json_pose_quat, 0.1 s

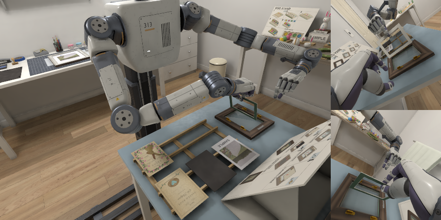R 441 190 144, 1 45 -89, 14 89 44, 0, tips 15 41 124, 16 53 125, 7 45 63, -10 42 56, -22 41 51. L 498 392 97, -1 -42 -91, 2 91 -42, 18, tips 15 -24 124, 15 -70 125, 7 -43 74, -10 -40 66, -22 -39 59. Base. Camera 813 -448 571, -69 45 -57, 59 80 -7
{"right": {"position": [0.441, 0.190, 0.144], "rotation": [0.010, -0.070, -0.971, -0.229], "gripper": 0.000, "thumb": [0.015, 0.041, 0.124], "index": [0.016, 0.053, 0.125], "middle": [0.007, 0.045, 0.063], "ring": [-0.010, 0.042, 0.056], "little": [-0.022, 0.041, 0.051]}, "left": {"position": [0.498, 0.392, 0.097], "rotation": [0.004, -0.012, -0.976, 0.217], "gripper": 0.018, "thumb": [0.015, -0.024, 0.124], "index": [0.015, -0.070, 0.125], "middle": [0.007, -0.043, 0.074], "ring": [-0.010, -0.040, 0.066], "little": [-0.022, -0.039, 0.059]}, "base": [0.000, 0.000, 0.000]}

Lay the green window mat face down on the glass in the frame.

{"right": {"position": [0.443, 0.195, 0.137], "rotation": [0.010, -0.073, -0.961, -0.267], "thumb": [0.017, 0.052, 0.120], "index": [0.018, 0.044, 0.122], "ring": [-0.010, 0.042, 0.057], "little": [-0.021, 0.041, 0.051]}, "left": {"position": [0.497, 0.391, 0.098], "index": [0.015, -0.069, 0.125], "ring": [-0.010, -0.040, 0.065], "little": [-0.021, -0.039, 0.059]}}
